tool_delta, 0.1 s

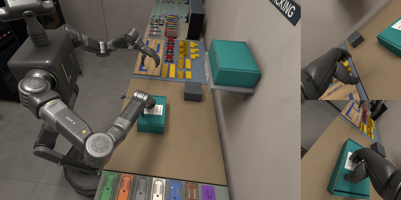R -15 792 667, -1 100 -4, 28 4 96, 53, tips 15 13 124, 21 81 125, 4 81 125, -12 82 121, -27 83 109. L 13 710 997, 9 100 -2, -98 9 20, 76, tips 15 -2 124, 21 -92 125, 4 -92 125, -13 -93 122, -27 -94 107. Base. Camera 1733, 2 72 69, 100 -2 0

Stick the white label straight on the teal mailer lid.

R500499494500500501501t500500500i500501500m500501500r500500500l500501500 L500500500500500500499t500500500i500500500m500500500r500500500l500500500 B500500500
